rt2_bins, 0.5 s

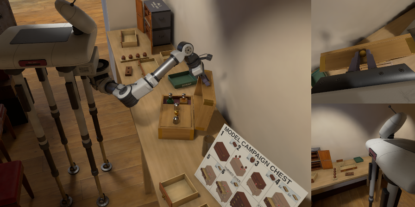R 833 -211 286, 53 -8 -84, -14 -99 1, 20. Base. Camera 528 -1423 1115, 2 79 -62, 100 -5 -3

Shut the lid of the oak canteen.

0 74 136 135 131 136 128 254 128 128 128
